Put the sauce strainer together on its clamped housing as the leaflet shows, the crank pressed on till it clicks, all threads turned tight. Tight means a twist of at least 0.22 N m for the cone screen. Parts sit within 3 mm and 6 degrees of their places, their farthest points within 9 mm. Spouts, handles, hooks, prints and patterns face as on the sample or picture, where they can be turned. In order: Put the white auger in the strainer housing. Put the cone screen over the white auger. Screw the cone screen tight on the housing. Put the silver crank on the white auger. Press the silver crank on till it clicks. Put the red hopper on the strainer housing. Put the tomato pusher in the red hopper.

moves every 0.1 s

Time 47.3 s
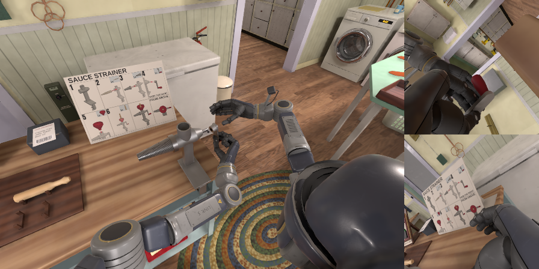C545 R517615389412521458457500590080t515500625i521594626m504594625r488595622l472596607e573613312 L515627372446487583416499445000t516458622i522442625m505443624r490457556l478458551e460607275

R499501501 L500501501499501501500
R498501500 L498501501499503502500
R496502499 L496502500498505504500
R495502499 L494501499498507506500
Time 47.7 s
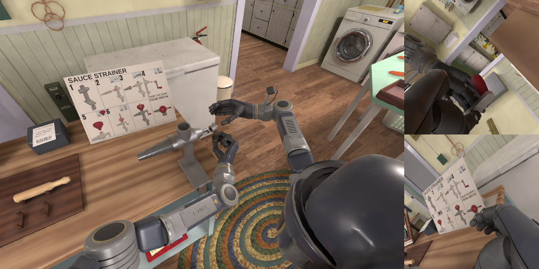C545 R516614389412521458457500590080t515500625i521594626m504594625r488595622l472596607e573614311 L514627371450487586414496449000t516458622i522442625m505443624r490457556l478458551e455608275

R494501498 L494501499498507506500
R494501498 L494502499498506506500
R494501497 L494502499499504504500
R493501497 L494501499499502502500
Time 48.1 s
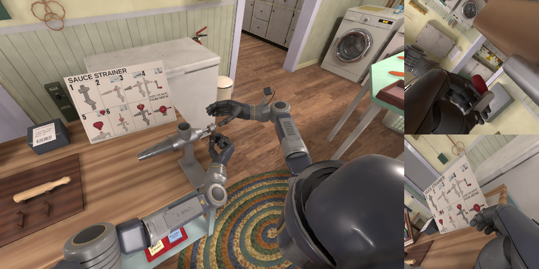C545 R513614387412521458457500590080t515500625i521594626m504594625r488595622l472596607e573616310 L511627370459485590411487457000t516458622i522442625m505443624r490457556l478458551e446610274

R492502496 L494501498t501470483
R492502496 L494502497
R492502497 L494502497
R491502497 L493501498
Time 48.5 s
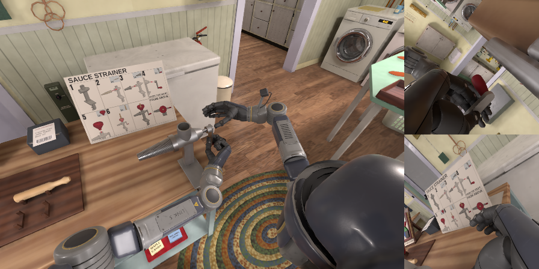C545 R509614385412521458457500590080t515500625i521594626m504594625r488595622l472596607e572618308 L508627369460485590410486458000t515458622i522442625m505443624r490457556l478458551e442611272

R491502496 L493501498
R492502496 L493502497
R493502497 L495502498
R493502497 L497502500
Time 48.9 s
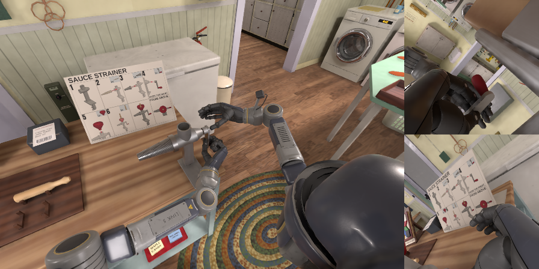C545 R506614382412521458457500590080t515500625i521594626m504594625r488595622l472596607e570620306 L505627367460485590410486458000t515458622i522442625m505443624r490457556l478458551e439612271

R494502498 L499502501
R495501499
R496502500
R497502500
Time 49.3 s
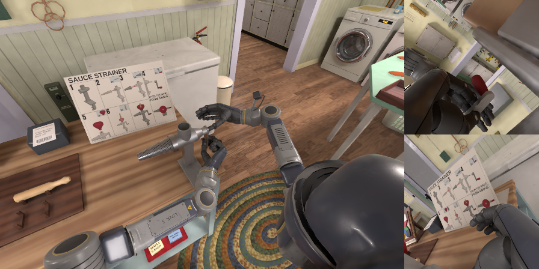C545 R503614381412521458457500590080t515499625i521594626m504594625r488595622l472596607e570621305 L505627367460485590410486458000t515458622i522442625m505444624r490457556l478458551e438612271

hold
hold
Lt500476488i498515493m500513493
Lt499492497i500505498m500505498
Lt500501500i500499500m500499500
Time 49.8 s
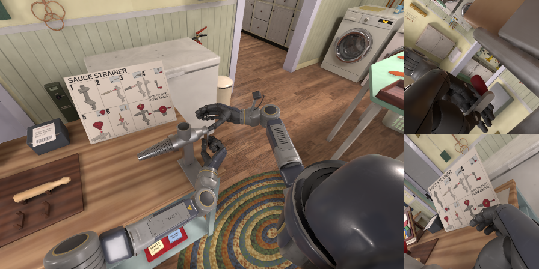C545 R503614381412521458457500590080t515499625i521594626m504594625r488595622l472596607e570621305 L505627367460485590410487458002t516460622i522441625m506444624r490457556l478458551e438612271

Lt500502500i500498500m499498500
Lt500502500i500497500m499497500
Lt500503500i500496500m500496500
Rt501501499 Lt499508501i501496501m500495501r500502504l501502503
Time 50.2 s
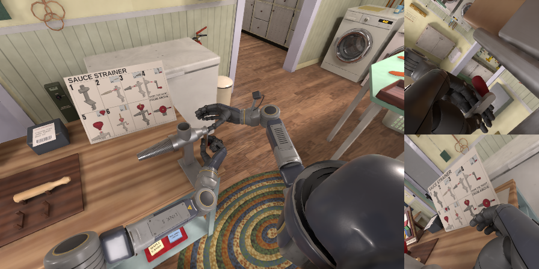C545 R503614381412521458457500590080t514499624i521594626m504594625r488595622l472596607e569621305 L505627367460485590410486458010t516464623i522437625m505439624r490457556l478458551e438612270

Lt499510502m501496501r500501504l500501503
L500502501t499507501r500502507l500502505
Rt502502500 L501502498t500503501m501498501l500501503
L503502494499500499500m500499500r500500503l500500503
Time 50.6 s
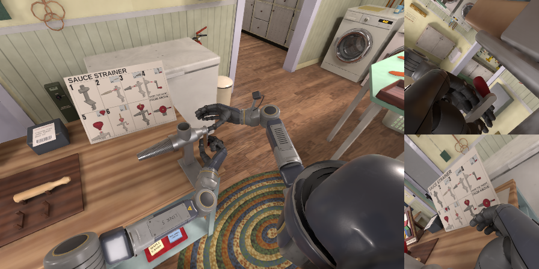C545 R503614381412521458457500590080t515499624i521594626m504594625r488595622l472596607e569621305 L505627366460485590410487458021t515472624i523435626m506436625r490460563l478460556e438613270

Rt501501501 L505501487496499498500i501500500m500499500r500500502l501500502e497504495
R499502501t501501501 L505499482492496496500t500503500i501496500m500496500r500500502e498506494
L504494478486492491500t500511500i500488500m500488500e501507494
Re503501496 L502488476481490487500r500500501l500500501
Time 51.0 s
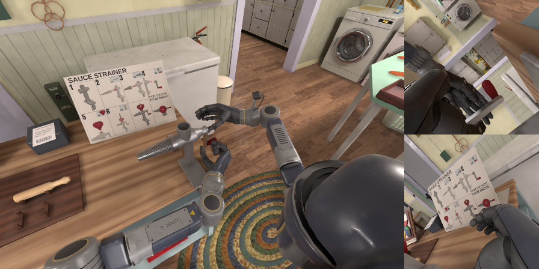C545 R503614381412521458457500590080t515499624i521594626m504594625r488595622l472596607e569621305 L506626358454500589412488454030t515475625i524430626m506431625r490460565l479460558e438615268

L498484477477489484500r500500501
L494483478474488482500
L491482479473487479500l501501501
L488481480474488477500
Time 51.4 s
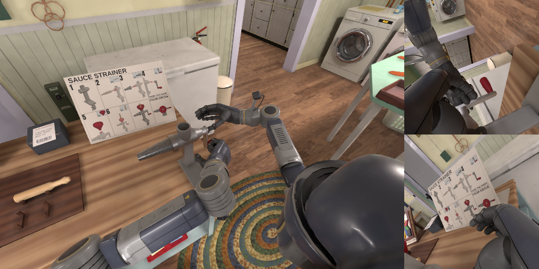C545 R503614381412521458457500590080t515500624i521594626m504594625r488595622l472596607e570620305 L503619345446551567419493441044t515483624i523423626m506424625r490460566l479461560e442614269

L483481483476488476500
L479482486478488475500
L477484488480489473500
Rt502501501 L474484490482489472500
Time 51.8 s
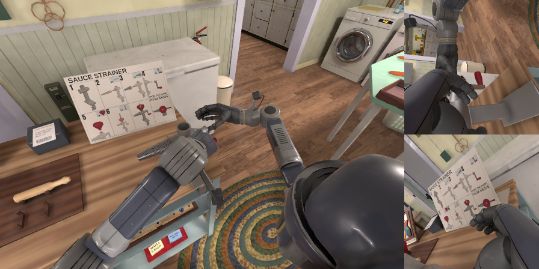C545 R503614381412521458457500590080t515499624i521594626m504594625r488595622l472596607e570620305 L494611337466587537429502430044t515483624i523423626m506424625r490460566l479461560e441614270

L472486492484489472500
L471487494486489471500
L469489496488489470500
L467491498490489470500
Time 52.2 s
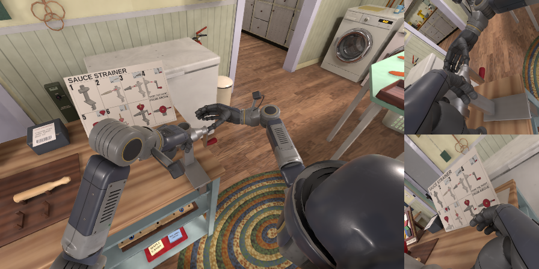C545 R503614381412521458457500590080t515500625i521594626m504594625r488595622l472596607e570620305 L482606333506599515446516417044t515483624i523423626m506424625r490460566l479461560e437617265

Rt503500500 L466492499492489469500
Rt503500499 L466494500493488468500
L465497501495488468500
L465499502497488468500
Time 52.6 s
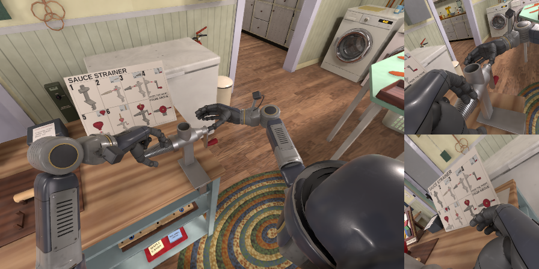C545 R503614381412521458457500590080t515499624i521594626m504594625r488595622l472596607e570620305 L468602332550586512473528408044t515483624i523423626m506424625r490460566l479461560e435624255

L466501504498487468500
L468503505500487468500
L469506506501487469500
L471510507502487470500
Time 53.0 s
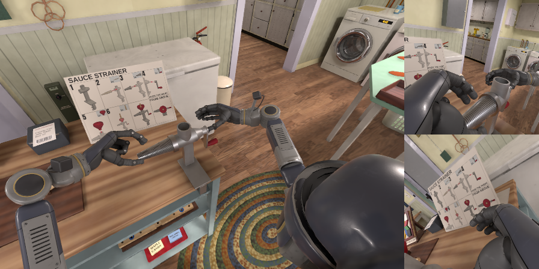C545 R503614381412521458457500590080t515499624i521594626m504594625r488595622l472596607e570620305 L455602335582552525507533406044t515483624i523423626m506424625r490460566l479461560e438631243

Rt502501501 L473515508504486470500
L476519509505486471500
L481521510504487474500
L486521510504489478500
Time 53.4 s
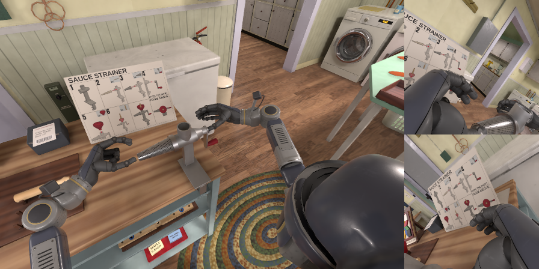C545 R503614381412521458457500590080t515500625i521594626m504594625r488595622l472596607e570620305 L446609339588513545540529413044t515483624i523423626m506424625r490460566l479461560e444635231

L492518508503492484500
L496513506502495490500
L498507503
L500503502500500499500
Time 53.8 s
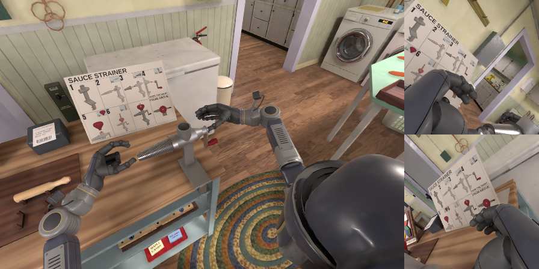C545 R503614381412521458457500590080t515500625i521594626m504594625r488595622l472596607e570620305 L443612341586500551549526417044t515483624i523423626m506424625r490460566l479461560e446636227

Rt502500500
hold
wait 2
L501501500
L501500500
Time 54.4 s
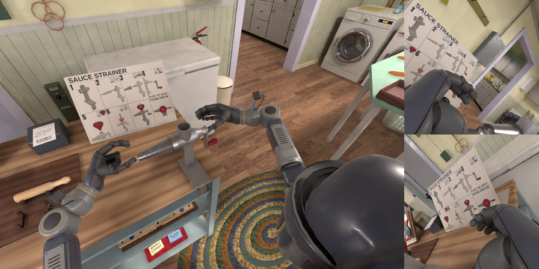C545 R503614381412521458457500590080t515499624i521594626m504594625r488595622l472596607e570620305 L444612341586500550548526416044t515483624i523423626m506424625r490460566l479461560e446636227

hold
hold
hold
L501502503
L503502504
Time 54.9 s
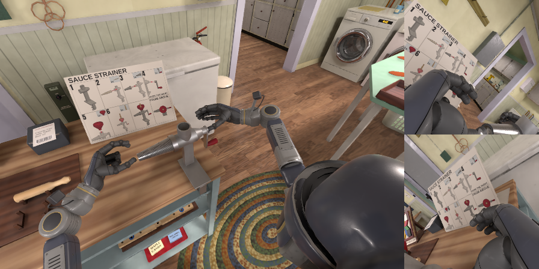C545 R503614381412521458457500590080t515499624i521594626m504594625r488595622l472596607e570620305 L444612341586500550548526416044t515483624i523423626m506424625r490460566l479461560e446636227

R498502500 L506501505
L507501506
Rt502500500 L507501506
R497502500 L510502506500500500500
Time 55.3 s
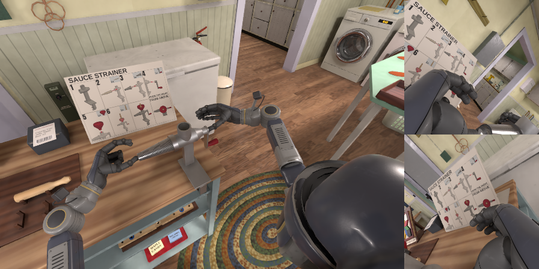C545 R504614381412521458457500590081t514498624i521594626m504594625r488595622l472596607e571620305 L446612342586500550549526416044t515483624i523423626m506424625r490460566l479461560e446636228

L512502507
R495503499 L514502507
Rt504503500 L515501507
Rt505503501 L517502508
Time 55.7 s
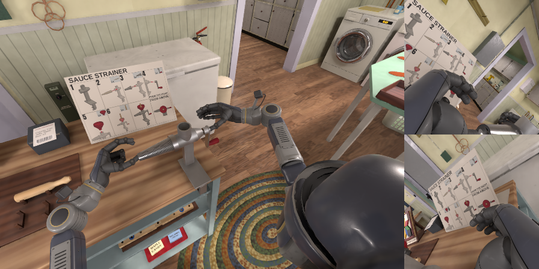C545 R504613382412521457456500590082t512497624i521594626m504594625r488595622l472596607e571619306 L447612344586500550549525416045t515483624i523423626m506424625r490460566l479461560e446636228

R491505496t506504501 L517502508
Rt507504501 L517502508
Rt508504501 L517502508
Rt509504501
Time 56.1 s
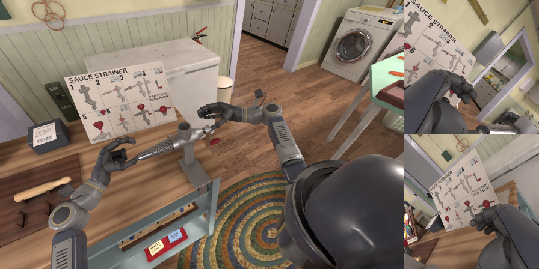C545 R505613382412521457455499590081t511498624i521594626m504594625r488595622l472596607e571619307 L448612344587500550548525416045t516484624i523423626m506424625r490460566l479461560e446636229

Rt510505501
hold
Rt511505502 Lt499498501
Rt512505502
L516502506
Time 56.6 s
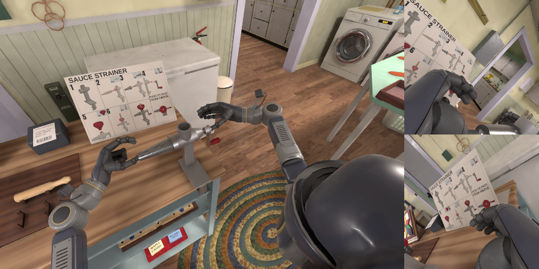C545 R505613382413521456455499589081t512498624i521594626m504594625r488595622l472596607e571619307 L448612344587500550548525416045t516484624i523423626m506424625r490460566l479461560e446636229

R490506496t513506501 L515502505
R493505498 L513502504
R498505500t513506501 L509501503t498498501
R503504504 L505501501t499499501
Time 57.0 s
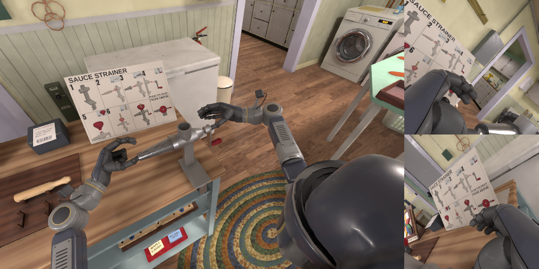C545 R506614382413521456455500589079t519501625i521594626m504594625r488595622l472596607e571619307 L448612344587500549548526416044t514482625i523423626m506424625r490460566l479461560e446636229

R509503508t509505501 L500502499
R515502511t503503500 L495502498
R515502510t493497499 L491501497
R511502508t490496499 L491501497t501501500
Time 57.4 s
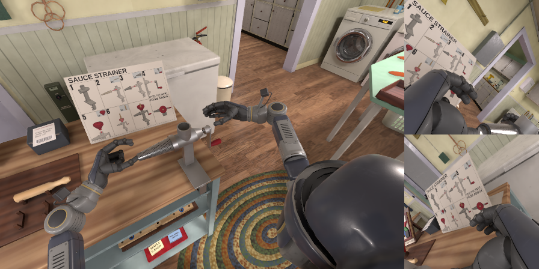C545 R510614385412521458457500590076t523504625i521594626m504594625r488595622l472596607e572617308 L446612342587500550548526416043t514482625i523423626m506424625r490460566l479461560e446636228

R506502505t492496499 Lt501501499
hold
hold
hold
R503504501500500498500t499505500i500497500m500496500r500496500l500499501 L496501500
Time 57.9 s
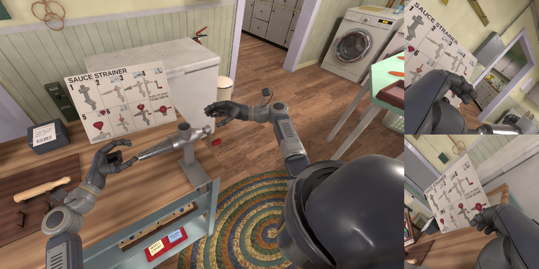C545 R512614386412521458457500590080t515500624i521594626m504594625r488595622l472596607e572617309 L445612342586500550549526417044t515483624i523423626m506424625r490460566l479461560e446636228

R505507500501500496500t500513500i500489500m500488500r500488500l500492503 L490502498
R509512499503499494500t500513500i500489500m500488500r500488500l500490503 L478503497
R513516497504498492500t500512500i500489500m500488500r500488500l500488501 L467504496
R515519496505497489500t500503500i500499500m500499500r500495500l500494499e510498494 L455506496
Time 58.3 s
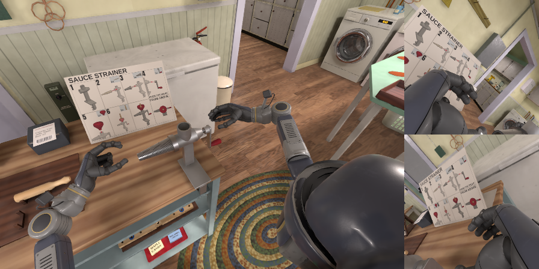C545 R516619384414530458456500590054t515513624i521582626m504581625r488582622l473584611e574616308 L435613340586500551549526417044t515483624i523423626m506424625r490460566l479461560e445636230

R515522495506497488500t501517498i500492499m500496499r500496500l500495498e511499492 L447507496
R512523493505498491500t500499500i500498500m500499500r500497500l500501499e507503489 L443505495
R508523492503498494500t501515498i500489499m500493500l500499500 L442504495
R502520491502499496500t499495501i500499500m500498501 L443503494
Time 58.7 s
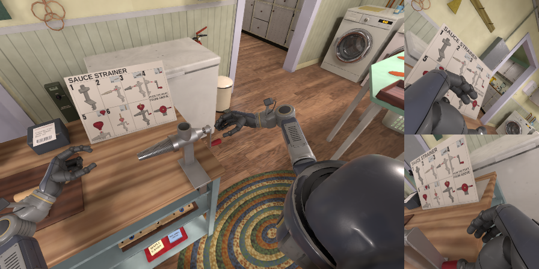C545 R521628381421545458453500588041t516521624i521576625m504578625r488577622l473580609e577617305 L410615337586500550549526417044t515483624i523423626m506424625r490460566l479461560e435632240

R497517492t500506500i500496500m500499500r500497500l500496500 L443502493
R493513492t499495501i500501500m500498500 L444501491499498500500
R492508493 L445500490497496501500
R491505495 L446497488494492502500
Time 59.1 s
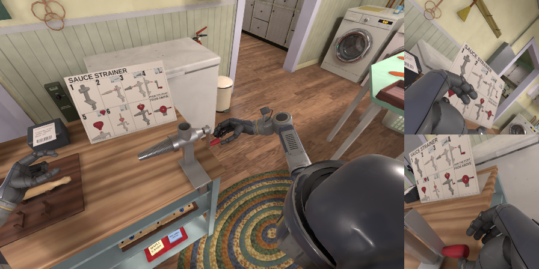C545 R519634376422547458453500588038t515522624i521574625m504575625r488574622l472577609e575620300 L385615333585501553551524417044t515483624i523423626m506424625r490460566l479461560e420624246

R492503496 L447496487490487502500
R494501498 L448495486486482503500e485498487
R497501500t500504500i500497500m500496500r500496500l500495500 L449494485483479504500
Rt500505500i500489500m500489500r500490500l500494500 L450493484482477503500
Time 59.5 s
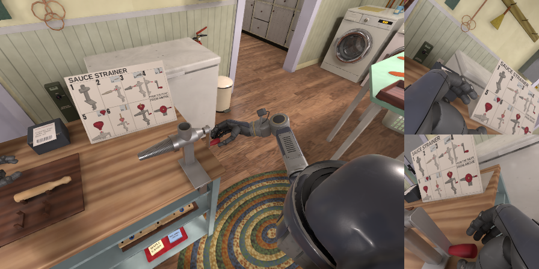C545 R516634375422547458453500588037t515521625i521573625m504573625r488573622l472575609e575622299 L361613327569517571570512429044t515483624i523423626m506424625r490460566l479461560e413622242

R500502501t500505500m500493500r500495500l500495500 L451492483482475503500
Rt500505500i500496500m500495500r500494500l500495500 L452492482482475504500
Rt500504500i500498500m500498500l500495500 L451493482482475504500
Rt500504500 L450495482481475504500
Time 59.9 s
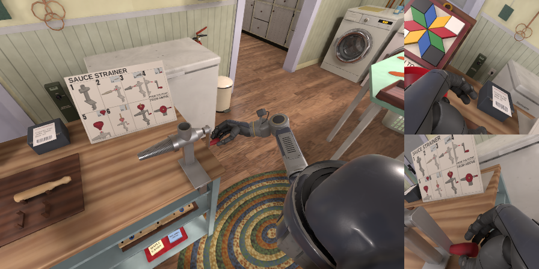C545 R516634375422547458453500588022t515527625i521565625m504565625r488565622l472568609e574622299 L337610319537541583591500459044t515483624i523423626m506424625r490460566l479461560e409621240

Rt501507498i500496499m500498499 L451498482481475504500
Rt500502500i500499500m500499500 L456501485483477503500
Rt500505499i500498500m500499500r500495500l500495500 L463503488485481503500
R501502502t500509498i500495499m500497500l500494500 L474505492489486502500
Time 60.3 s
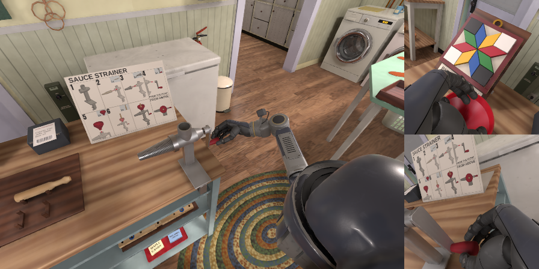C545 R516634375422547458453500588018t515530624i521563625m504563625r488563622l472565609e574622299 L316610311507563577600499492044t515483624i523423626m506424625r490460566l479461560e403615242

R501502503t501511497m500497499 L484505496493491501500
R502502503t500508498r500497500 L493504500496496501500
R503502503t500505499i499497499l500498500
R503502503t500503499
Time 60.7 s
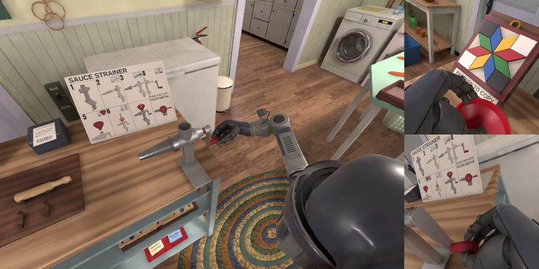C545 R516634375422547458453500588016t515532624i521562625m504563625r488558622l472560609e575622299 L311611309499568573600500500044t515483624i523423626m506424625r490460566l479461560e401613243

R502502503t500502500i500498500m500499500l500499500
Rt500501500i500499500l500501500
Rt500500499i500501500m500501500r500502500l500502500
Rt500499500i500502500m500502500r500503500l500504500
Rt500497500i500504500m500504500r500505500l500504500
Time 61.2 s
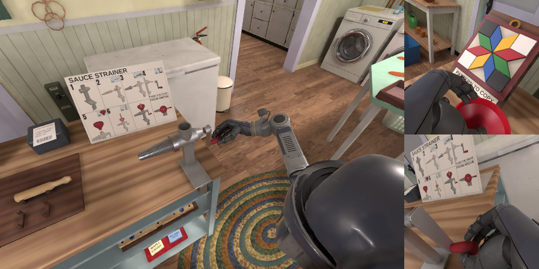C545 R517634375422547458453500588019t515530624i521564625m504564625r488559622l472561609e575621299 L311611309500568573600500500044t515483624i523423626m506424625r490460566l479461560e401613243

Rt500496500i500505500m500505500r500505500l500505500
Rt500494500i500506500m500506500r500510500l500510500
Rr500509500l500509500
hold
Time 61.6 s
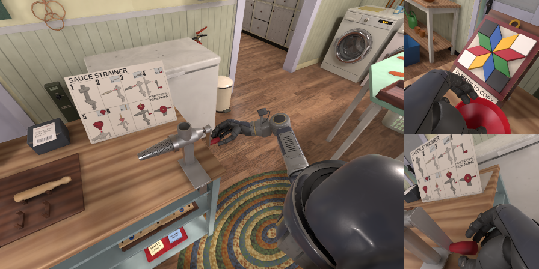C545 R517634375422547458453500588031t515524624i521570625m504570625r488569622l472571609e575621299 L311611309500568573600500500044t515483624i523423626m506424625r490460566l479461560e401613243

hold
Rt500499500
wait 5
R501502502t500496500i500504500m500504500r500504500l500504500
R503501503t500494500i500506500m500506500r500506500l500506500
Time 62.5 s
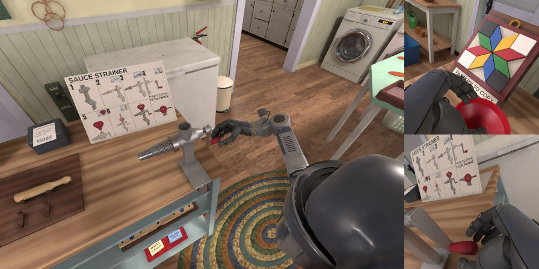C545 R517634375422547458453500588037t515521624i521573625m504573625r488573622l472575609e575621299 L311611309500568573600500500044t515483624i523423626m506424625r490460566l479461560e401613243

R505500504
R508499506m500502500
R511498508
R512498508
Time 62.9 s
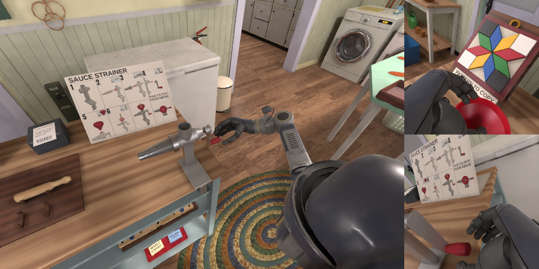C545 R521632378422547458453500588044t515517624i521576625m504576625r488577622l472579609e576620301 L311611309500568573600500500044t515483624i523423626m506424625r490460566l479461560e401613243

R511498508
R509499507
R506500505
hold
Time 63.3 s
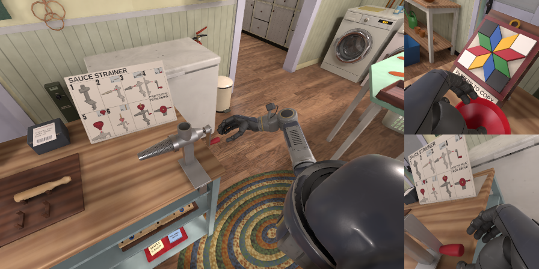C545 R524631379422547458453500588044t515517624i521576625m504576625r488577622l472579609e577618303 L311611309500568573600500500044t515483624i523423626m506424625r490460566l479461560e401613242

hold
R501502502
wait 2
Lt500506501i500492499m500497500r500500501
Lt499524500i500473496m500482499r499498515l500501505
Lt499540493i499461490m499465494r497475542l499494528
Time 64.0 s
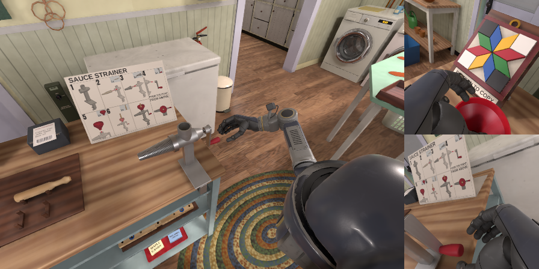C545 R524631379422547458453500588044t515517624i521576625m504576625r488577622l472579609e577618303 L311611309500568573600500500075t514498625i523405624m506412625r489460577l479462564e401613243

Lt498542485i498458483m498459488r496435544l494460544
Lt499529484m498467486r498414519l489421523
Lt501515488i499487491m499482490l492426497
Lt502506493m499491493l496458481
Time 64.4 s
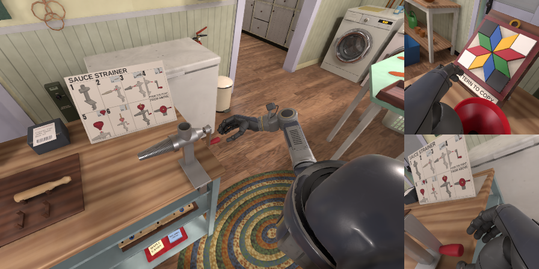C545 R524631379422547458453500588044t515517624i521576625m504576625r488577622l472579609e577618303 L311611309500568573600500500096t514535608i522371608m504373611r487374608l469384594e401613243

Lm500496497r501492495l501488489
Re501507498 Lt501500499i500501500m500499499r501498499l500494494e497504500
L500505503t500499501l500498498
L500509505l500498498
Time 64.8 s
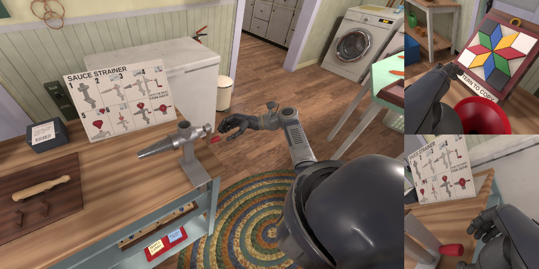C545 R524630379422547458453500588044t515517624i521576625m504576625r488577622l472579609e577617303 L311611309500568573600500500096t515536607i522372607m504371609r488370605l470377585e401613243

L501515508500499500500l500499499
L501522511t500498502i500501502m500502502r500502501l500500501
L501523512t500497502i499501501m500501500
L500521510t500499501i500501502m500501502r500502501
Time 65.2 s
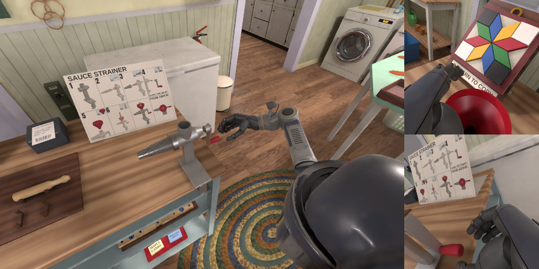C545 R524630379422547458453500588044t515517624i521576625m504576625r488577622l472579609e577617303 L311620314499568573600500501096t515533609i521373609m504372609r488372606l470377586e403614243

L500518508t500497503i500501501m500501501
L500515507t500501499i500499500m500499500
L501511506t500501499i500501500m500501500
L501506504t500499502i500505504m500504504r500503503l501502503
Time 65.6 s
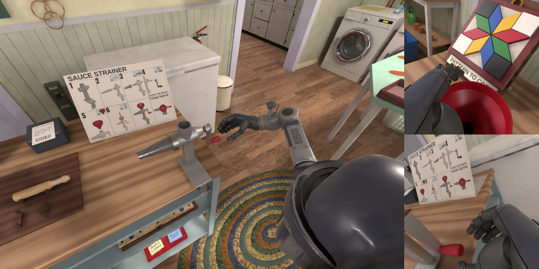C545 R524630379422547458453500588044t515517624i521576625m504576625r488577622l472579609e577617303 L311625316499568573600500501096t515533609i521373610m504372610r488372607l470377586e404615244

L500504502t500491508i500513510m500512510r500511509l502509509
Lt500488508m500512509r500511509l502510510
Lt500498502i500513509m500513509r500512508l501512510
L500502502t499502498i500502500m500500499r500506504l500503503
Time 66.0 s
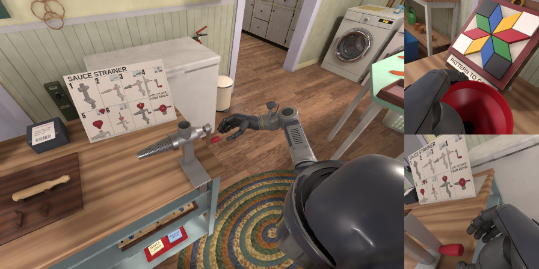C545 R524630380422547458453500588044t515517624i521576625m504576625r488577622l472579609e577617304 L311625316499568573600500501096t516528614i522384620m504385622r488386617l472390599e404615244

Lt498499499i499502499
Lt499496501i499503500m500500498l500500499
Lt500491504i499507503m500504502r500504502l500503502
Lt500495503i500508504
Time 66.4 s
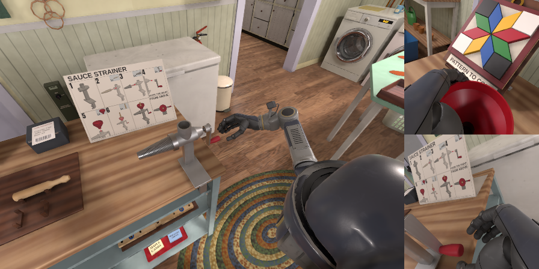C545 R524630379422547458453500588044t515517624i521576625m504576625r488577622l472579609e577617303 L311626316499568573600500501096t516524616i521386619m504385619r488388619l472393600e404615244

L501500501t500495502m500504502l499501501
L501496501t500494503i499509504m500504502r499503502l500501500
L501489502t500493502i499511504m500505502l500501501
L500480502t500492503i499512505m500506503r500503501
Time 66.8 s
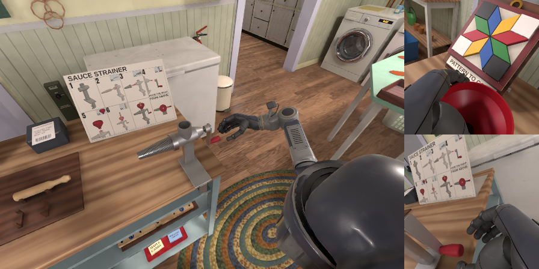C545 R524630379422547458453500588044t515517624i521576625m504576625r488577622l472579609e578617303 L311622316499568573600500501096t516520618i522387620m504387622r487393622l472396602e404615244

L502473502t500491503i499513505m500506502
L506468503500501500500t500491503i499514505
L515468505500503500500t499490503i499515505m501507501
L525468507501504499500t499489503i499516505r500503501
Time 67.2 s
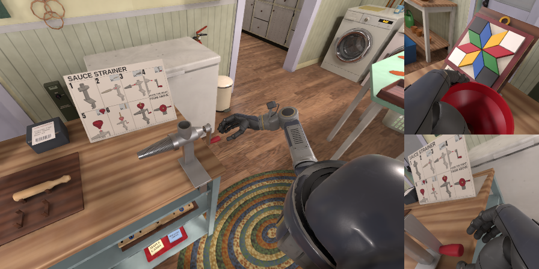C545 R524630379422547458453500588044t515517624i521576625m504576625r488577622l472579609e577617303 L316608317501568573600500499096t516520619i522387621m503387622r487394621l472396602e402612246

L537471510501505499500
L546475513501506500500
L551478514501507499500
L554481514502507499500t498490503i499517505m501508502r500503501e512510499
